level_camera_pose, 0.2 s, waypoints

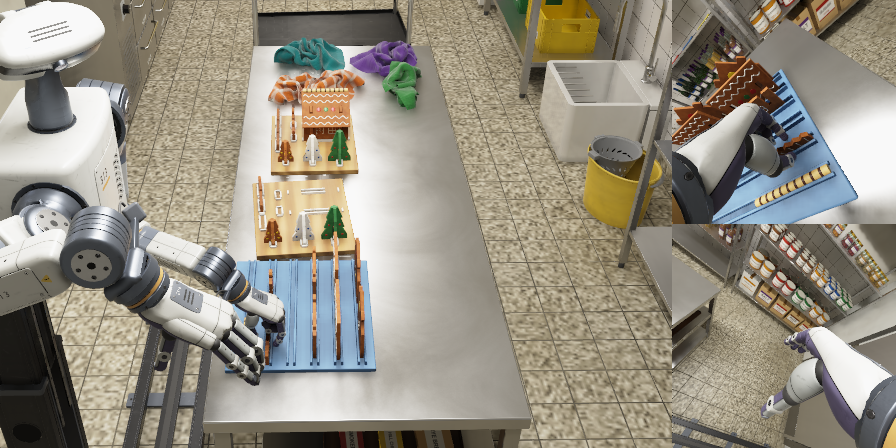R -154 760 746, 0 100 0, 100 0 1, 96, tips 15 -12 123, 21 106 124, 4 106 125, -13 107 122, -28 104 102. L -140 1295 1336, 0 100 0, -100 0 -2, 11, tips 15 -28 124, 15 -65 125, 6 -43 74, -10 -40 66, -21 -39 60. Base. Camera 2189, 0 59 81, 100 -1 0
R461690436500600500600500501096t500500500i500500500m500500500r500500500l500500500 L465824584500600500400500498011t500500500i500500500m500500500r500500500l500500500 B500500500

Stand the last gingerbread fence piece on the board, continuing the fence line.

L465824584499600500400499498005t500497501i500505500
